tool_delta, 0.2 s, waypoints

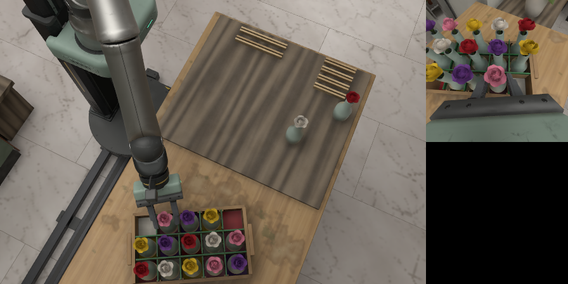R -120 996 141, 14 74 -66, -98 0 -20, 42. Base. Camera 1946, 0 94 33, 100 0 0

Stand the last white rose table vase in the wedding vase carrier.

R499500475500500500500 B500500500
